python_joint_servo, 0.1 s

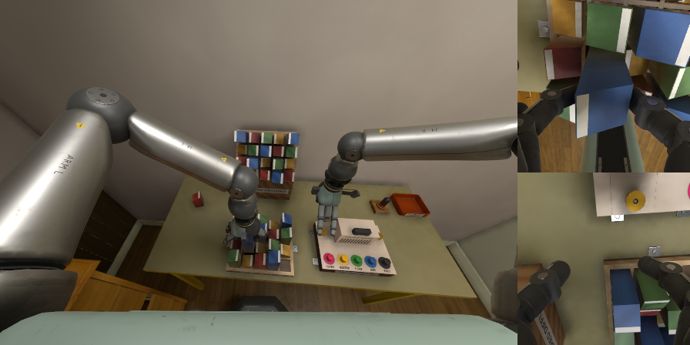R joints 105 43 -126 113 -62 1 -20, 471 -237 171, 0 0 -100, -100 6 0, 60, tips 0 -39 145, 23 103 129, 0 38 146, -23 102 129. L joints 99 12 -120 120 -61 -6 -79, 364 40 148, -1 0 -100, -6 -100 0, 34, tips 0 27 144, 23 -77 145, 0 -25 146, -23 -78 145. Torso joints 847. Base. Camera 135 -1 767, 66 0 -75, 1 -100 0
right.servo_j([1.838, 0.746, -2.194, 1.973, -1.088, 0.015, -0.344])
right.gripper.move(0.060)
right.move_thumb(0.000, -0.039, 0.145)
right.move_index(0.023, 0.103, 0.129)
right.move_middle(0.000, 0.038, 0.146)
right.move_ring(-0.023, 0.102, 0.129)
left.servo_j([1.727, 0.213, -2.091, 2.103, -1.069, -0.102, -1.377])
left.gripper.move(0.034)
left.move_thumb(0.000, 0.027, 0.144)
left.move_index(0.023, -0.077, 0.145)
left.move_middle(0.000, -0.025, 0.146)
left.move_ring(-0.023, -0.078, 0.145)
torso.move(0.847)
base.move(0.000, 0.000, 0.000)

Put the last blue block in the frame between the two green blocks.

right.servo_j([1.839, 0.747, -2.194, 1.976, -1.088, 0.014, -0.344])
right.gripper.move(0.061)
right.move_thumb(0.000, -0.040, 0.145)
right.move_ring(-0.023, 0.103, 0.129)
left.servo_j([1.687, 0.204, -2.116, 2.077, -1.051, -0.143, -1.396])
left.gripper.move(0.019)
left.move_thumb(0.000, 0.005, 0.136)
left.move_index(0.023, -0.078, 0.145)
left.move_middle(0.000, 0.008, 0.131)
left.move_ring(-0.023, -0.077, 0.145)
